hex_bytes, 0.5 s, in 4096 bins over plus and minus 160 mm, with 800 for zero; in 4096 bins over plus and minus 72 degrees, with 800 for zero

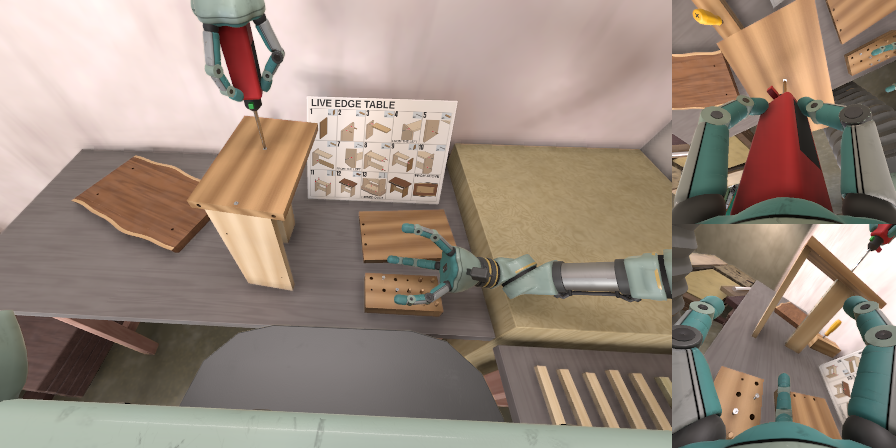R 130 486 271, -99 -5 11, 11 -6 99, 135, tips 0 -76 147, 66 38 147, -65 37 147. L -143 219 455, 1 100 1, 100 -1 -4, 39, tips 0 25 145, 21 -16 146, -29 -11 146. Base. Head 2 53. Camera 1525, 0 80 60, 100 0 0

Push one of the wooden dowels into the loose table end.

8087F98038008008000BE8008008008008008008008008007F97FB795800800800D3D800800800800800800800800800800800800800800
